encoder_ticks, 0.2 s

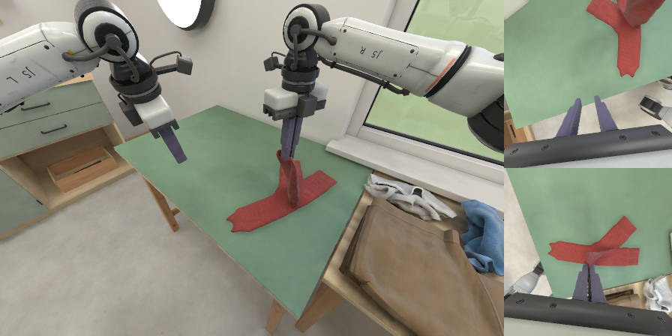R joints 103 18 -86 71 -81 101 27, 530 -91 200, 0 -1 -100, 46 -89 0, 3. L joints 98 41 -77 98 -93 98 2, 524 189 212, 26 -2 -97, -78 -59 -20, 32. Torso joints 247. Base. Head 0 41. Camera 154 0 484, 75 0 -66, 0 -100 0
3218,2250,1064,2854,1129,3202,2358,3,3165,2513,1170,3164,984,3164,2074,32,247,0,0,2048,2049,2517

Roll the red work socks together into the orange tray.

3196,2243,1058,2896,1122,3175,2402,0,3165,2513,1170,3164,984,3164,2074,32,247,0,0,2048,2048,2517
